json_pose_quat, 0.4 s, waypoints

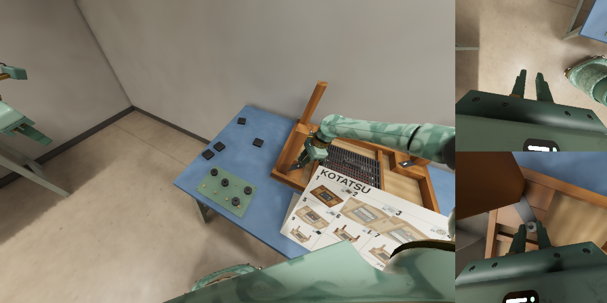R 460 -453 85, 4 14 -99, 96 -28 0, 21. L 555 382 358, 21 5 -98, -67 -72 -18, 21. Base. Head -15 50. Camera 152 -20 641, 62 -17 -77, -26 -97 0
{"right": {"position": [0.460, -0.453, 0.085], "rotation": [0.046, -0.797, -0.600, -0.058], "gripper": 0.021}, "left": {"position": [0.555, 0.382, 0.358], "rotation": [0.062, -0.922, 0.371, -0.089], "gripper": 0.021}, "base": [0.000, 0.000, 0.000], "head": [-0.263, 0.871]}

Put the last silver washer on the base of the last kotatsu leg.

{"right": {"position": [0.460, -0.450, 0.067], "rotation": [0.046, -0.796, -0.600, -0.059], "gripper": 0.000}}
